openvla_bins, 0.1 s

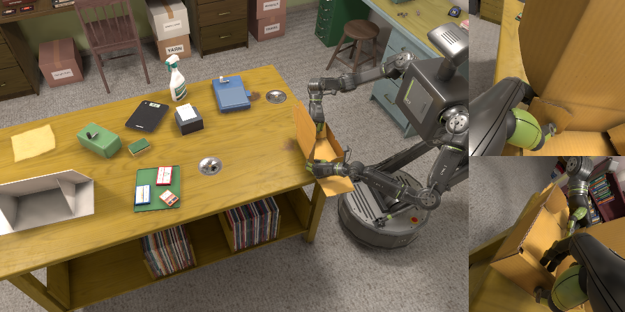R 392 -132 1822, -23 71 67, 24 70 -67, 30, tips 15 25 124, 24 72 126, 6 69 124, -10 41 63, -22 40 57. L 360 25 1715, -33 -28 90, 92 -31 24, 3, tips 14 -37 123, 22 -55 124, 6 -56 124, -11 -43 56, -22 -41 51. Base. Camera 2125, -3 -65 -76

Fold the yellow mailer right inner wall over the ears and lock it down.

127 127 129 125 128 127 34 128 128 128 128 127 128 128 127 128 128 128 127 128 128 128 128 128 128 128 128 128 0 128 128 128 128 128 128 128 128 128 128 128 128 128 128 128 128 128 128
